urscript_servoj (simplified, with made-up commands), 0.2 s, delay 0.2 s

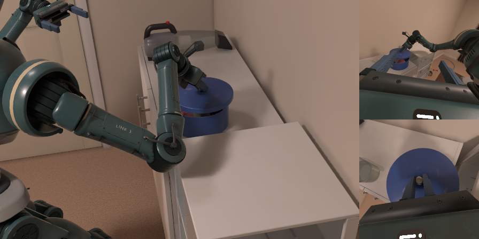R joints 37 46 -24 112 -147 92 41, 546 -325 151, 61 -14 -78, -20 -98 1, 20. L joints 41 35 -16 108 121 -73 134, 424 89 337, -6 -100 -7, -100 7 -6, 110. Torso joints 363. Camera -499 -1033 888, 66 50 -56, 58 -81 -6
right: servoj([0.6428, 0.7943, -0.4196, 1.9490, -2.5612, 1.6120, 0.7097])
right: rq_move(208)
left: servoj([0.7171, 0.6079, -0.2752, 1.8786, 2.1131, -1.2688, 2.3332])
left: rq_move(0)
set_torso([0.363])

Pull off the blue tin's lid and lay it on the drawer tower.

right: servoj([0.4533, 0.9764, -0.2014, 2.0278, -2.4967, 1.6240, 0.7961])
right: rq_move(254)
